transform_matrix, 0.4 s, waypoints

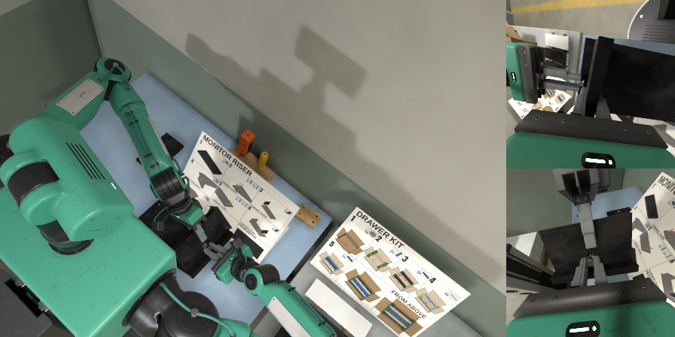R 303 -128 266, 1 82 -57, 100 -1 0, 13. L 310 -79 276, -1 -58 -82, 1 82 -58, 16. Base. Camera 14 -324 1378, 45 22 -86, 63 -77 14
right matrix: 0.007 1.000 0.012 0.303 0.572 -0.014 0.820 -0.128 0.820 0.001 -0.572 0.266; gripper: 0.013
left matrix: -1.000 0.005 -0.008 0.310 0.009 0.818 -0.575 -0.079 0.003 -0.575 -0.818 0.276; gripper: 0.016
base: 0.000 0.000 0.000

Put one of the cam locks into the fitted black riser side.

right matrix: 0.010 1.000 0.015 0.302 0.571 -0.017 0.821 -0.120 0.821 0.000 -0.571 0.262; gripper: 0.000
left matrix: -1.000 0.001 -0.007 0.309 0.005 0.812 -0.583 -0.078 0.005 -0.583 -0.812 0.277; gripper: 0.000
